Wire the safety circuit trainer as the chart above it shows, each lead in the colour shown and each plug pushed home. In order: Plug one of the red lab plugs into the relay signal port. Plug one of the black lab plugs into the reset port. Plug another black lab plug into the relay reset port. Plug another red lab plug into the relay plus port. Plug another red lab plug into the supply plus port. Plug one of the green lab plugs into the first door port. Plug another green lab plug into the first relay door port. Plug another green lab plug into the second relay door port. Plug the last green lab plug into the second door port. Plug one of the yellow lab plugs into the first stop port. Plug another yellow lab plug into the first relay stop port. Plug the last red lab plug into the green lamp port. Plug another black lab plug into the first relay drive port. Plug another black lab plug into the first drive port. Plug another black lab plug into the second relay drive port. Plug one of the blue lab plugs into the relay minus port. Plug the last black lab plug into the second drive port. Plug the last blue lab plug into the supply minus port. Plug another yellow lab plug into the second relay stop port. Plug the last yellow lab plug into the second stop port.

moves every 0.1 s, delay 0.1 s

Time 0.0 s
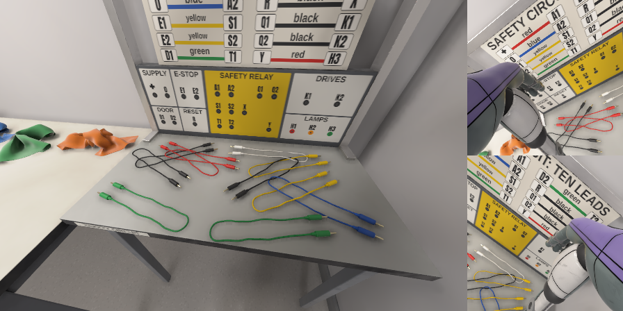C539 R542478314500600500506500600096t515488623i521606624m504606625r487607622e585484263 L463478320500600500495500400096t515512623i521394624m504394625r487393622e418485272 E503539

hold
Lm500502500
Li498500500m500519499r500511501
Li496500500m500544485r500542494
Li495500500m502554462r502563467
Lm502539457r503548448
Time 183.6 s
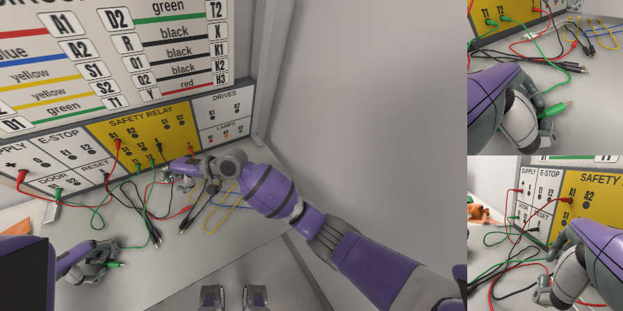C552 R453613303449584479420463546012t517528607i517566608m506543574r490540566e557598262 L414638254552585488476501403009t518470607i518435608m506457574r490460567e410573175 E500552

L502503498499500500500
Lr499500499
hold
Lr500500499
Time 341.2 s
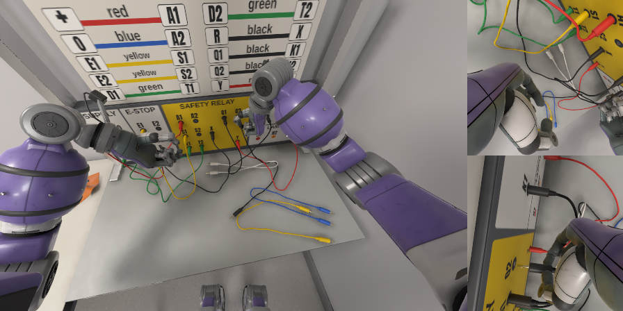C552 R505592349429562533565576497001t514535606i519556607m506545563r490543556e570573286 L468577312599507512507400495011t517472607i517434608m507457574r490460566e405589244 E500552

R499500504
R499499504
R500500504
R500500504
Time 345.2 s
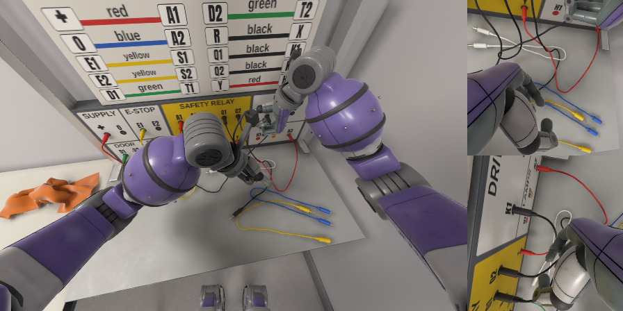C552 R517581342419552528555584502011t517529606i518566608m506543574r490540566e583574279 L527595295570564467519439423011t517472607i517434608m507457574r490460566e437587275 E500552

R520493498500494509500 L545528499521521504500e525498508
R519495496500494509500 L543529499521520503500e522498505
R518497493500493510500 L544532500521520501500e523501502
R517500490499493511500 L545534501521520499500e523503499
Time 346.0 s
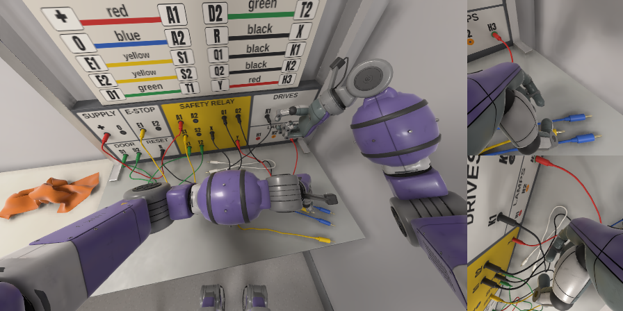C552 R532579334404526509527596507011t517529606i518566608m506543574r490540566e595579264 L565623294549585478469494405011t517472607i517434608m507457574r490460566e459588276 E500552

R505505490499496505500e507501489 L517515500505504498500
L505506501
hold
hold
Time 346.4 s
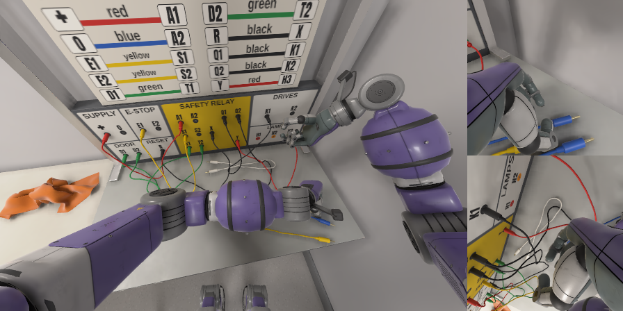C552 R534581330402520504520598507011t517529606i518566608m506543574r490540566e597580262 L571628295549585481463501407011t517472607i517434608m507457574r490460566e463589275 E500552

hold
hold
L505504499496501503500
L510509497492503507500
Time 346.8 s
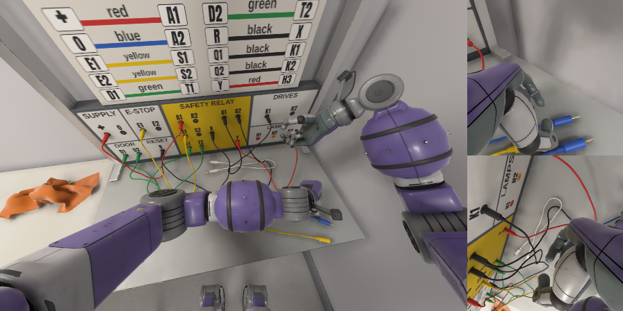C552 R534581330402520504520598507011t517529606i518566608m506543574r490540566e597580262 L571629294549585480464500407011t517472607i517434608m507457574r490460566e463589275 E500552

L512513496493503507500
L512516496495502504500
L508517497497500502500e512499498
L503514498
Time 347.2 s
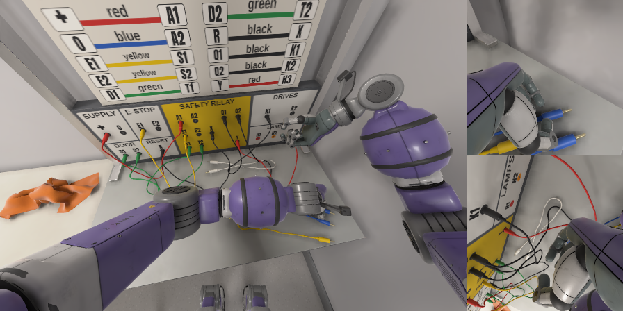C552 R534581330402520504520598507011t517529606i518566608m506543574r490540566e597580262 L576635292541586471461488409011t517472607i517434608m507457574r490460566e470587275 E500552

L501508500500500500500
L500503500
hold
Lt499500500
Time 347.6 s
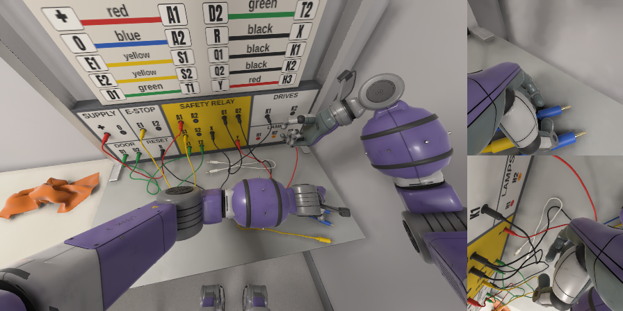C552 R534581330402520504520598507011t517529606i518566608m506543574r490540566e597580262 L577637292541586470461487409011t518472607i517434608m507457574r490460566e472586275 E500552

Lt499497500i500503500
Lt500495500i501505500
Li501505500
Li501505500
Li500505500
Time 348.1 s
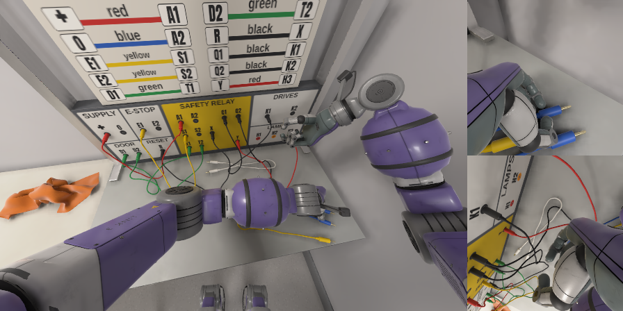C552 R534581330402520504520598507011t517529606i518566608m506543574r490540566e597580262 L577637292541586470461487409005t518468607i518439608m507457574r490460566e472586275 E500552

Lt499498500i500505500
Lt499497500i500505500
Lt499501499i500501499
Lt500493496i501507495m500500498r500500499
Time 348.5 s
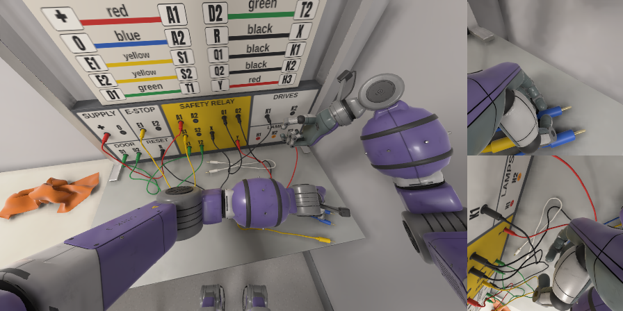C552 R534581330402520504520598507011t517529606i518566608m506543574r490540566e597580262 L577637292541586470461487409001t518466607i518443609m507457574r490460566e472586275 E500552

Lt501486491i503514490m500500497r500500497
Lt502480488i504518487m500500497
L500502500m500500497r500500497
Lt502480488i504520487m500500497r500500497
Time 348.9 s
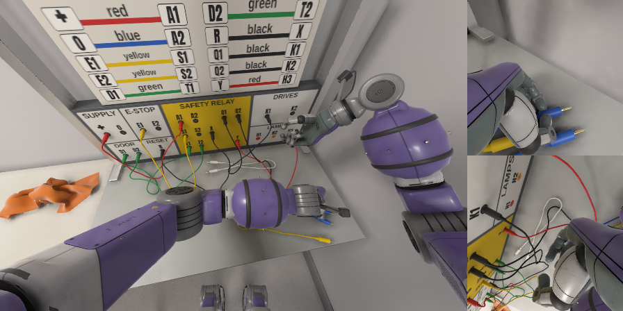C552 R534581330402520504520598507011t517529606i518566608m506543574r490540566e597580262 L577637292541586470461487409001t518466606i519443608m507457571r490460563e472586275 E500552

Lm500500497
Lm500500497r500499497
hold
L500503499m500500497r500499497
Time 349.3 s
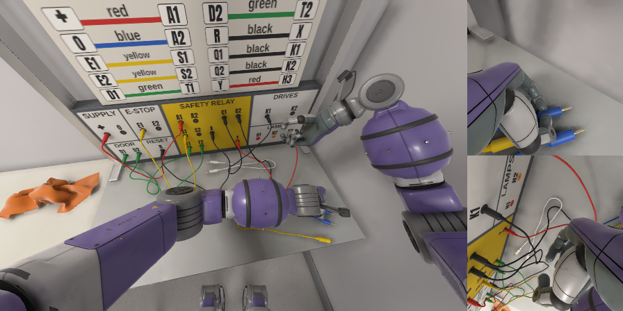C552 R534581330402520504520598507011t517529606i518566608m506543574r490540566e597580262 L577637292541586470461487409001t518466606i519444609m507457568r490460560e472586275 E500552

hold
Lm500500497r500499498
L499501500
L496491500500499499500
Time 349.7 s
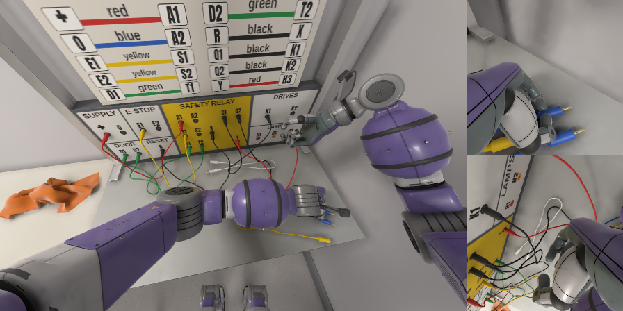C552 R534581330402520504520598507011t517529606i518566608m506543574r490540566e597580262 L577638292541586470461487409000t518466606i519444609m507457564r490458557e472587275 E500552

L493478500499497498500t502480487i504519485m500499499r500499499
L487466499499495497500t502484490i504516488e482497508
L480460497500493495500t501488493i503512491m500499499r500499499e475496510
L473458494501492493500t501486492i503514490m500499499e469500506
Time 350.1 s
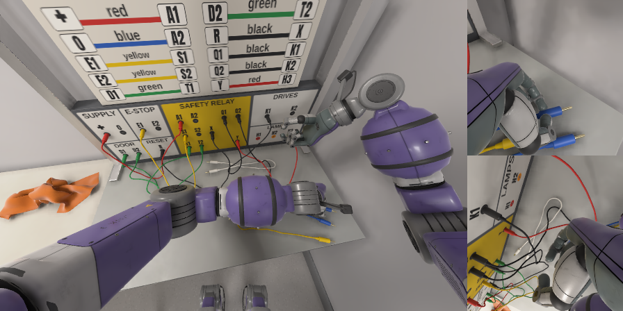C552 R534580330402520504520598507011t517529606i518566608m506543574r490540566e597580262 L574629292545585471465487407001t518466606i519444609m507456563r490457556e467586277 E500552

L469459491502491492500t502483491i504516489e467505500
L465460490502489492500t502482489i504518487e466508494
L462463492501488491500t502480487i504519485e467508491
L459465495499486491500e467507489
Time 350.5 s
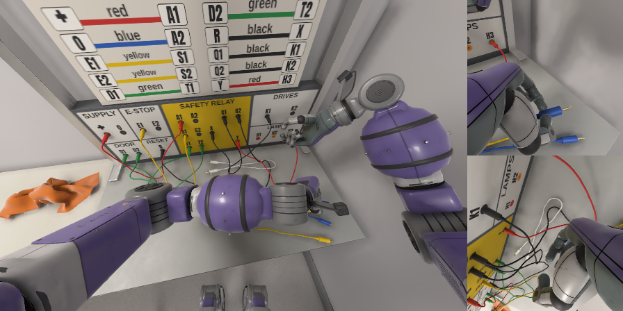C552 R534581330402520504520598507011t517529606i518566608m506543574r490540566e597580262 L559609289559579483479494402001t518466607i519444609m507455562r490457555e450589276 E500552

L459470499495484492500i504519485m500500501e471506489
L460474505490482493500
L463482511485481493500
L466488516482480493500
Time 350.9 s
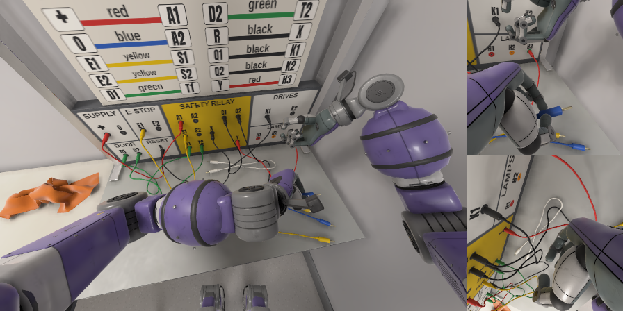C552 R534581330402520504520598507011t517529606i518566608m506543574r490540566e597580262 L544597289570571491499488401001t518466607i519444609m507455563r490457555e441591272 E500552

L469492519479480493500e487502493
L472494521479480493500
L474496521479481493500
L474498521479480492500
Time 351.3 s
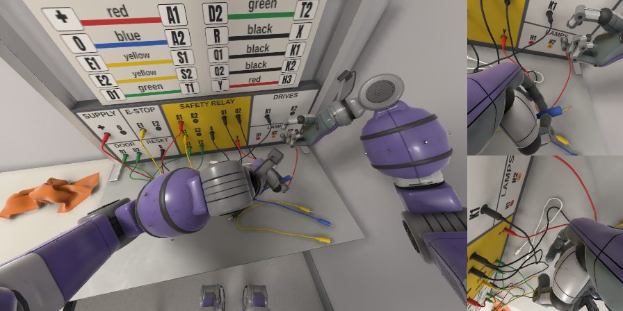C552 R534581330402520504520598507011t517529606i518566608m506543574r490540566e597580262 L531593297580560494524459412001t518466607i519444609m507455563r490457555e435592268 E500552

L474499521480480491500
L473500521482480490500
L472500521483479490500e491503490
L470499520484478490500e490502490
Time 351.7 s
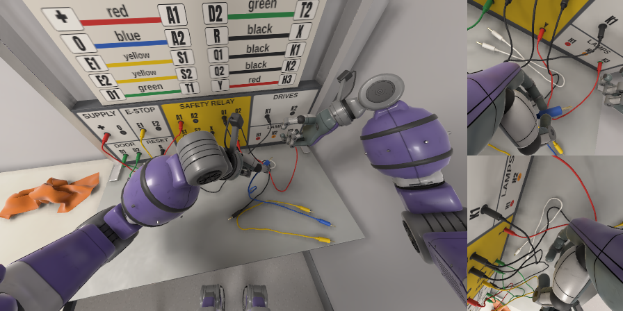C552 R534581330402520504520598507011t517529606i518566608m506543574r490540566e597580262 L518591307589546505540429442001t518466607i519444609m507455563r490457555e431595263 E500552

L467498520485478490500
L465497517488478492500
L461496516490476493500
L459495514492476494500
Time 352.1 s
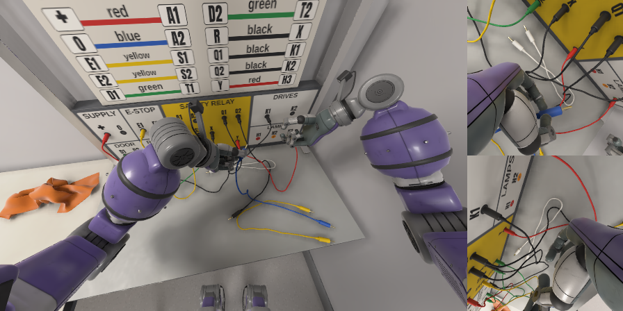C552 R534581330402520504520598507011t517529606i518566608m506543574r490540566e597580262 L504590316589537526544414473001t518466607i519444609m507455563r490457555e427596257 E500552

L457494513493477496500
L455494515494477498500
L456495518495478500500e489495500
L461500526496482501500e490493506
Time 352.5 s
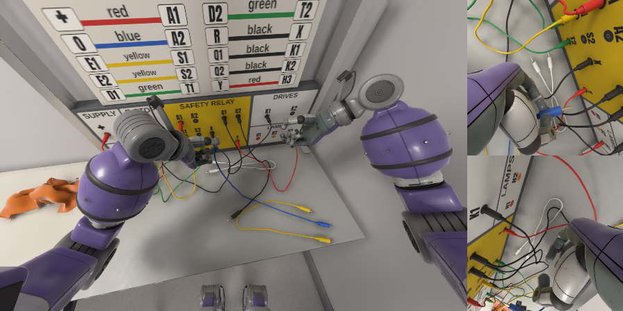C552 R534581330402520504520598507011t517529606i518566608m506543574r490540566e597580262 L487588322580536549544410495001t518466607i519444609m507455563r490457555e424596255 E500552

L468505534497488501500t502482489i504518486
L481509535498494500500t502486492i503514490m500500499
L493509530t501490495i502511493
L498506517t502488493i503512491
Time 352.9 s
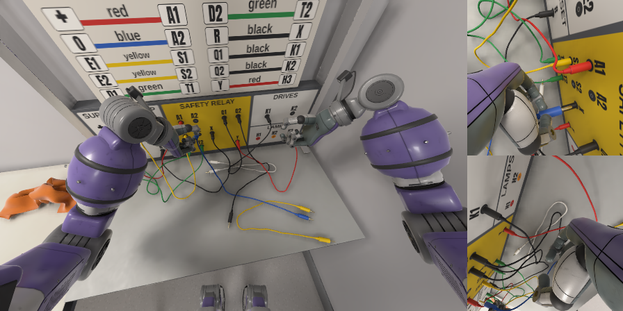C552 R534581330402520504520598507011t517529606i518566608m506543574r490540566e597580262 L473589336569539561544410508001t518466607i518444609m507455563r490457555e421593258 E500552

L500502505t502486492i503514490
Lt502486493
Lt501491496i502510494
hold
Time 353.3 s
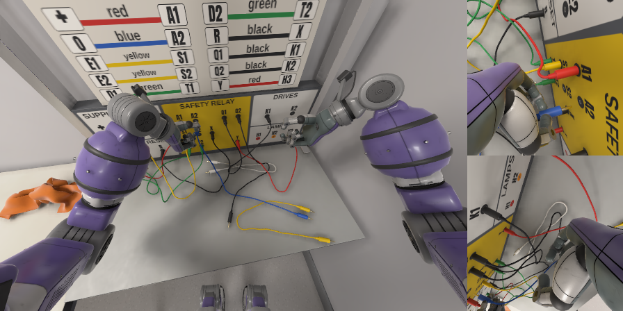C552 R534581330402520504520598507011t517529606i518566608m506543574r490540566e597580262 L472591340569539562544410508001t518466607i519444608m507455562r490457555e422593260 E500552

L500500501
L498500503499501500500
L498500504
L498500504499501500500
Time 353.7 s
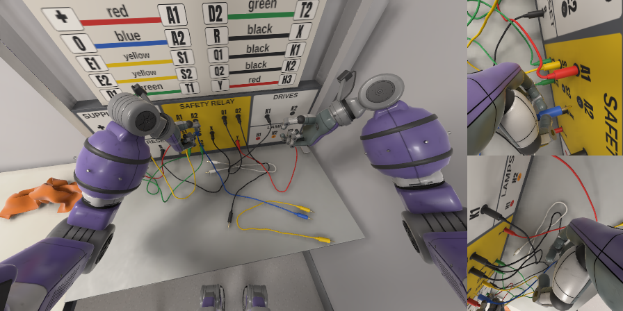C552 R534581330402520504520598507011t517529606i518566608m506543574r490540566e597580262 L472591341569539561544410508002t518466607i519444608m507455562r490457555e422592261 E500552

L498499503499502500500
L498499503498502500500
L499500504
L499500504
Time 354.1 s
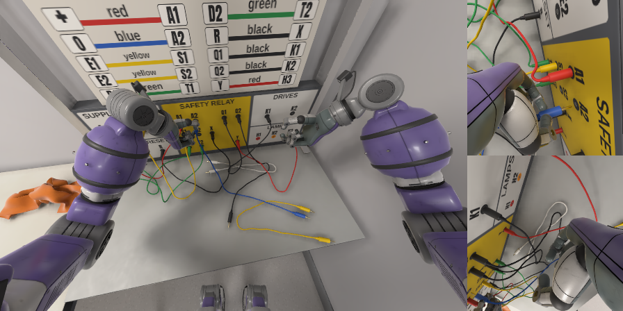C552 R534581330402520504520598507011t517529606i518566608m506543574r490540566e597580262 L471591342570540558544411509002t518466607i519444608m507455562r490457555e422591262 E500552

L499500504
L499500504t500489495i502511494m500500501
L500500504
L500500504t500488494i502512493
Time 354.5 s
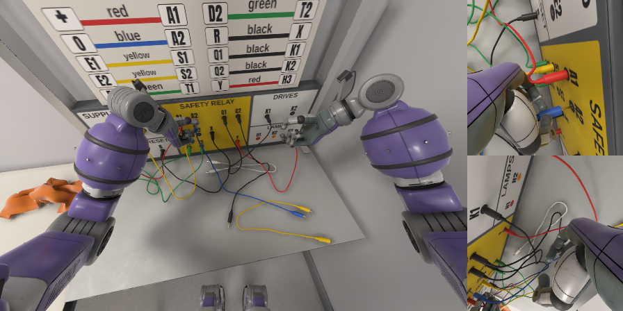C552 R534581330402520504520598507011t517529606i518566608m506543574r490540566e597580262 L471591344570540558544411509001t518466607i518444609m507455562r490457555e422591263 E500552

Lt501486492i503514491r500500501
Lt501484491i502516489
L500499500t502481489i501519486
hold
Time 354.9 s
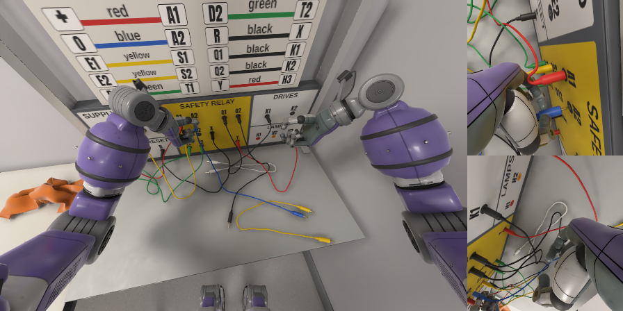C552 R534581330402520504520598507011t517529606i518566608m506543574r490540566e597580262 L471591345570540559544411509001t517465607i519444609m507455563r490457556e422591263 E500552

hold
hold
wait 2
L500500501t504479487i505521484
L499499503
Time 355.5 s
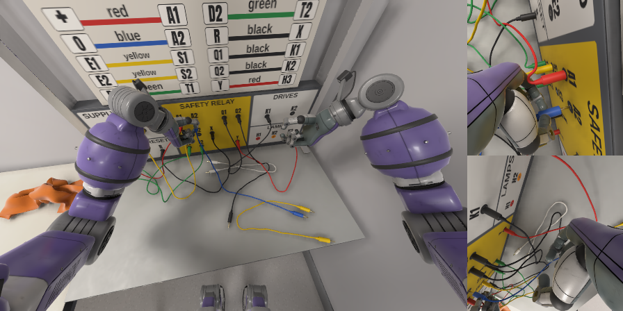C552 R534581330402520504520598507011t517529606i518566608m506543574r490540566e597580262 L471591345570540559544411509001t517465607i519444609m507455563r490457556e422591263 E500552

L498499505
L498499506
L499499507
L499499508
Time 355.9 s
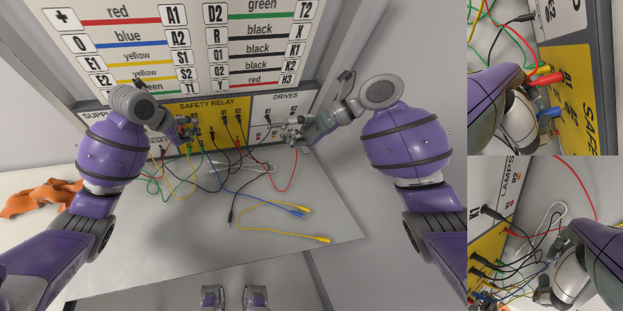C552 R534581330402520504520598507011t517529606i518566608m506543574r490540566e597580262 L470591346570540558544411509001t517465607i518444609m507455563r490457556e422590264 E500552

L499500509
L498500509
L498499509
L498499511
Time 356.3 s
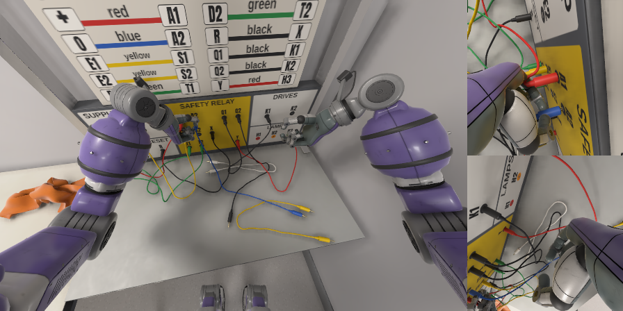C552 R534581330402520504520598508011t517529606i518566608m506543574r490540566e597580262 L470591348570541559544411509001t516465606i518444609m507455563r490457556e423590266 E500552

L498499511
L498499510
hold
hold
R500500501 L499500503t504479487
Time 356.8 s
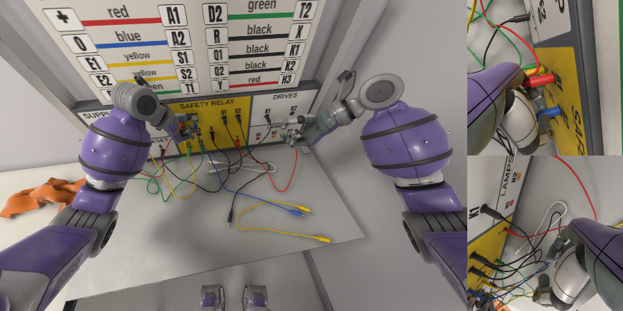C552 R534581330402520504520598508011t517529606i518566608m506543574r490540566e597580262 L470591349570541559544411510001t516465606i518444609m507455563r490457556e423589267 E500552

R500500500500499499500 L500499498500500500500t503483490i504517488m500501502r500501501
R500503495503495496500 L500498495t502494497i501504495m500502506r500502505
R499507489506490493500 L499497493500501501500t500504500i499493498m500500508r500501507
R497511484509485490500 L499495487t500507501i499490498m499500508r500501505
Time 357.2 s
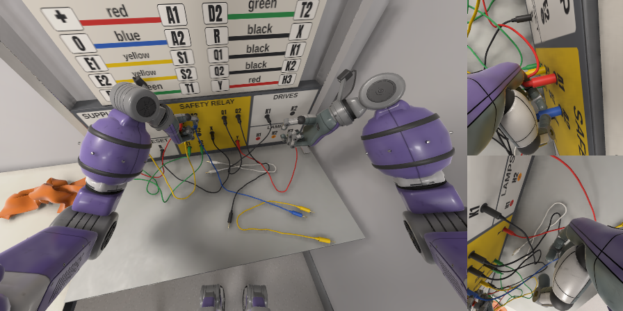C552 R534581328403523500523597511011t517529606i518566608m506543574r490540566e598579261 L470591347569541560544411511000t518465607i518443609m507457567r490458559e423590264 E500552

R496514481512482489500 L499493483500501501500t499509502i499491500r500501505
R495516479515479489500 L500493481t500504500i499494500m500501503
R494518478518475490500 L502493478500501499500i500499500
R492517479519473493500 L504492477500503497500i500501500m500500501
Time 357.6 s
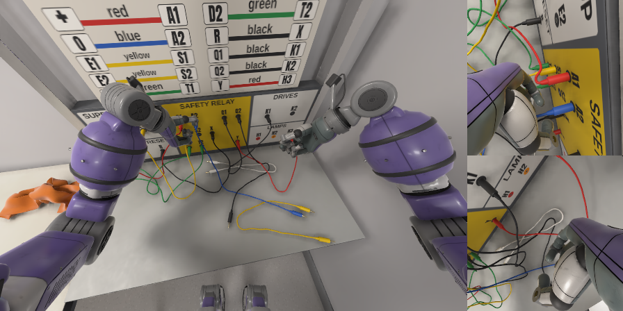C552 R533587320409538482531589533011t517529606i518566608m506543574r490540566e600579259 L469588341569541560545411510013t517473608i517433608m506456574r490459565e421591263 E500552

R490516481519472495500 L506491477500505496500i500502500
R489516483519471497500 L508490478500506494500
R488515486517471499500 L509491479500507493500e496503491
R486515487516470500500 L510491480500508493500
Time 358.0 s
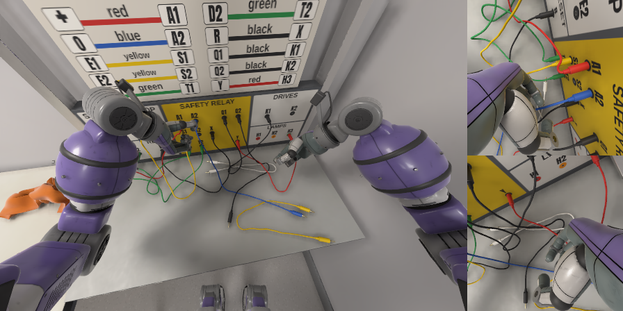C552 R529595311426554460516572568011t517529606i518566608m506543574r490540566e601580255 L472584331574537556540408507012t518472607i517434608m506457574r490459566e421593258 E500552

R484514488516470501500 L511491481500508493500
R483515489516470502500 L512491482500508492500
R482515490515469502500 L513492482500508492500
R482515490515469503500 L514493484500508493500
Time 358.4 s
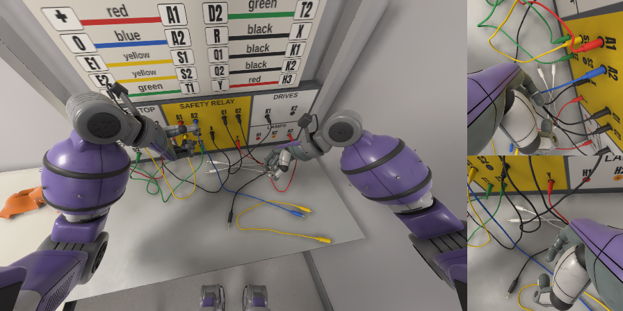C552 R523603304450566444476551582011t517529606i518566608m506543574r490540566e598583256 L478579321585527546529404503012t518472607i517434608m506457574r490459566e421595254 E500552

R481514491514470504500 L514494487500508493500
R480516491514470505500 L515495489499508493500
R479517491514469506500 L516496491499508493500
R478519491513469507500 L517499496499507494500
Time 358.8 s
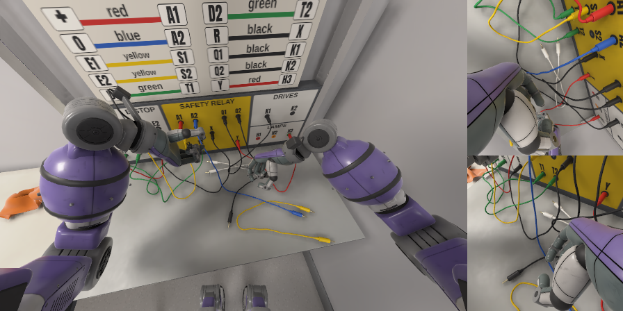C552 R515610300472576441437531571011t517529606i518566608m506543574r490540566e592586259 L485576315592518535519402501012t518472607i517434608m506457574r490459566e424597253 E500552

R477519491512470509500 L518502500499506496500
R475523490511470510500 L521506508499504497500
R475527488510472511500 L524510515499502499500
R478528488507477510500 L524514520499501501500
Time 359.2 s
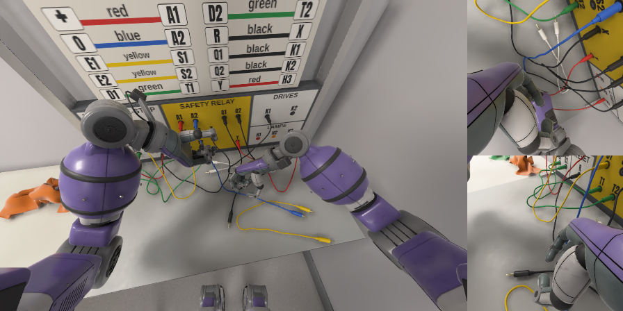C552 R506618297486582445411514543011t517529606i518566608m506543574r490540566e585589261 L492577316595513528513401501012t518472607i517434608m506457574r490459566e427598254 E500552

R482525490504483508500 L521514522499499502500
R489515494502490505500 L512509514
L504503505
R500500499501500500500
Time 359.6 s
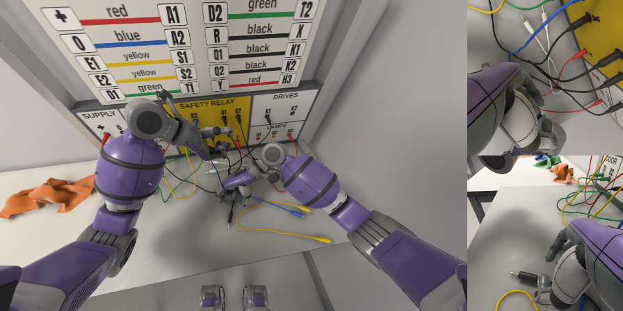C552 R499628292490585448402500518011t517529606i518566608m506543574r490540566e577593262 L500582323595515528515401502012t518472607i517434608m506457574r490459566e433597259 E500552

hold
hold
hold
hold
L499500500
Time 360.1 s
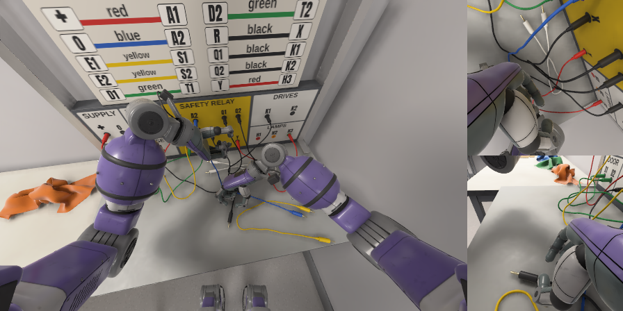C552 R499628292490585448402500519011t517529606i518566608m506543574r490540566e578593261 L500582323595515528515401502012t518472607i517434608m506457574r490459566e433597259 E500552

hold
hold
hold
R499505495500499500500
R498511490500498500500
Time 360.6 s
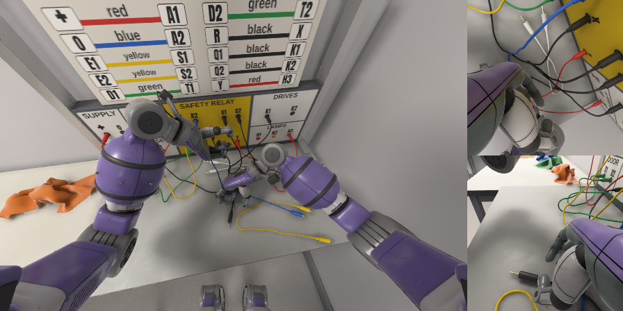C552 R499628292490585448402500519011t517529606i518566608m506543574r490540566e578593261 L500582323595515528515401502012t518472607i517434608m506457574r490459566e433597259 E500552

R498516488
R498518490
R499517494
R499513497
